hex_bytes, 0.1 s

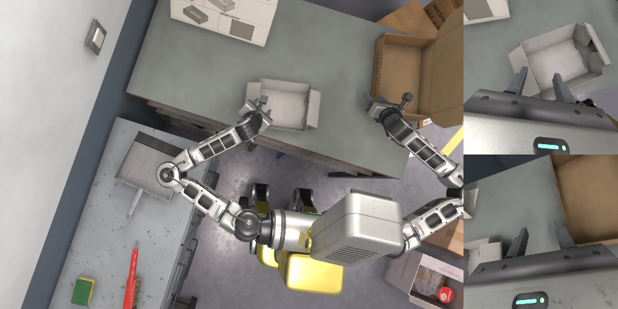R 551 1122 304, -5 70 71, 98 18 -10, 52. L 124 1104 260, 33 78 53, 76 12 -64, 51. Base. Camera 1256, 1 100 7, 100 -1 0

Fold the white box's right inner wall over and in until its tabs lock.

7CC7948138647FE86B7F57F98758087A58178D0886800800800
